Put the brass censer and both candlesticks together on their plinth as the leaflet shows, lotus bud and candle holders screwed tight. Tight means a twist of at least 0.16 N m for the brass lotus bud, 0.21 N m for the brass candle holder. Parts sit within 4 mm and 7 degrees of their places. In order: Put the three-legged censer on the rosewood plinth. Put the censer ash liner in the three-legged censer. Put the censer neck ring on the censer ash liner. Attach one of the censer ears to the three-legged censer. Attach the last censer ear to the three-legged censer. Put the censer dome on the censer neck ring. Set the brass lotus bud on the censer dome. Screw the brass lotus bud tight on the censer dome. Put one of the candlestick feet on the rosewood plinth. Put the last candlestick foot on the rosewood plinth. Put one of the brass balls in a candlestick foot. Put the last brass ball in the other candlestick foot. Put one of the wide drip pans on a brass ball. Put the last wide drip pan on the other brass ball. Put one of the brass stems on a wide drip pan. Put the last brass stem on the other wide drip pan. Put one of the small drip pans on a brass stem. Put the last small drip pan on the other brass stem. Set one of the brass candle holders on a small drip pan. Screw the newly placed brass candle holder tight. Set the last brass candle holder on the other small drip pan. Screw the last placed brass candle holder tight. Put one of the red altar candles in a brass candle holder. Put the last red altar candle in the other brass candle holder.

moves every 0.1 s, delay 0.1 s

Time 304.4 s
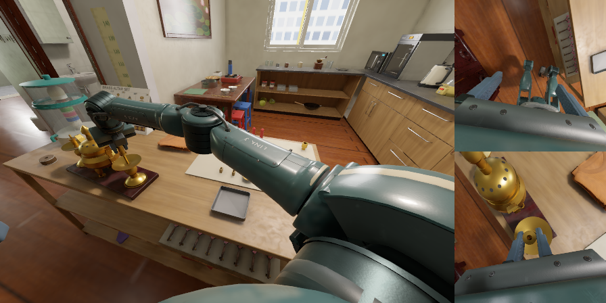C536 R398583365465588532569501573023e488539322 L427544261500600501580499560110e379523213 E463536

hold
hold
R501499500
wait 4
R500500501
R499500501
R499500501
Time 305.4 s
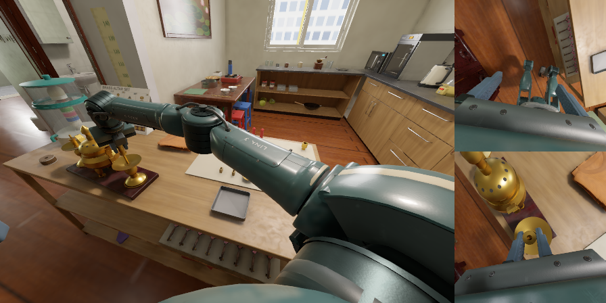C536 R398583366465588531569501573023e488539322 L427544261500600501580499560110e379523213 E463536

R499500501
R499500500
R499500498
R500500498
R501500499
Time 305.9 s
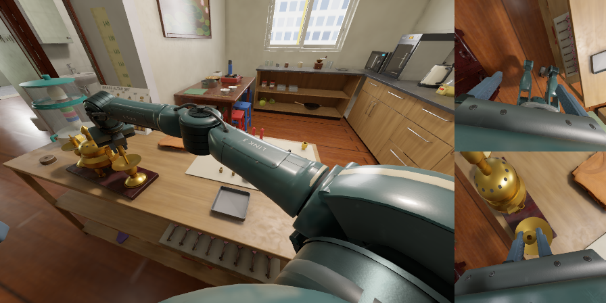C536 R398583365465588532569501572023e487539321 L427544261500600501580499560110e379523213 E463536

R502500499
R502500500
R501499501
R500499501
R500500502
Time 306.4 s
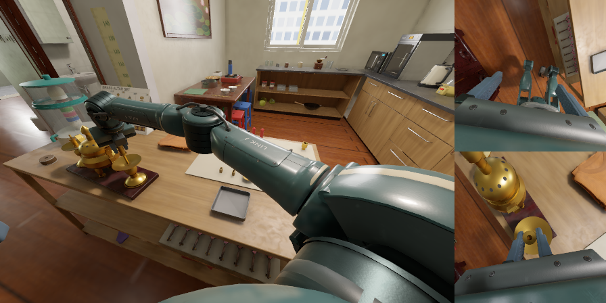C536 R398583365465588531569501573023e489539322 L427544261500600501580499560110e379523213 E463536

R500500501
R499500500
hold
hold
hold
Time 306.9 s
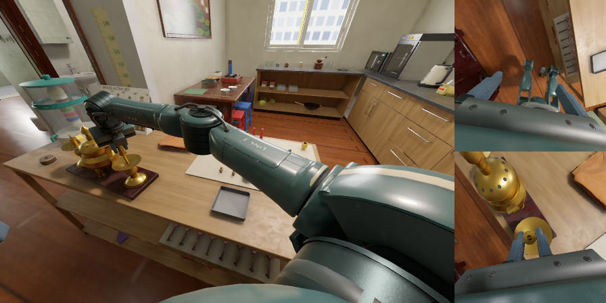C536 R398583366465588532569501573023e488539321 L427544261500600501580499560110e379523213 E463536

R500505500
R500512500
R500518500
R500520500
R500518500
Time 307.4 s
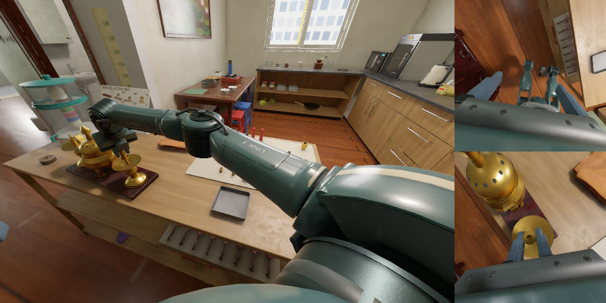C536 R398589365465588532569501572023e488541322 L427544261500600501580499560110e379523213 E463536

R500512500
R500508500
R500506500
hold
R500501500
